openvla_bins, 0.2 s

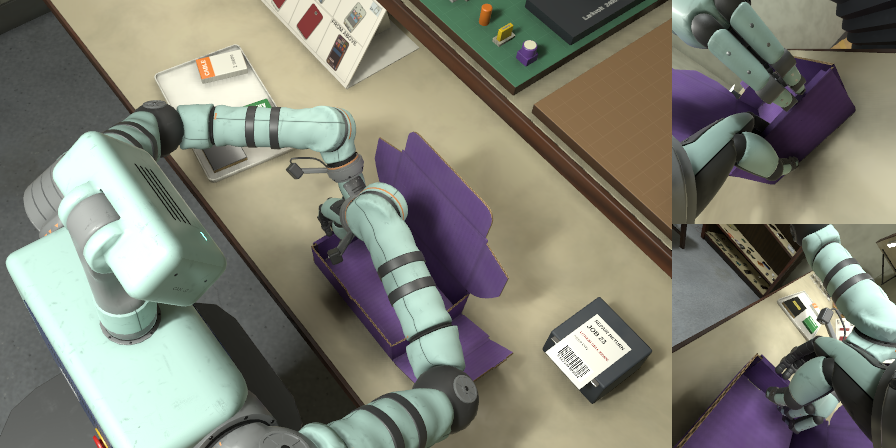R 1 21 1429, 3 55 83, -56 -68 47, 21, tips 12 23 104, 18 55 105, 4 57 105. L 42 9 1508, 3 56 83, -60 -65 46, 8, tips 13 -31 103, 18 -51 105, 4 -52 105. Base. Camera 1312, 0 -52 -85

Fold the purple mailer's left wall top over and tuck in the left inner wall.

128 125 125 128 128 128 68 128 128 128 128 128 129 128 126 129 128 128 128 128 128 128 15 128 128 128 128 128 128 128 128 128 128 128 128
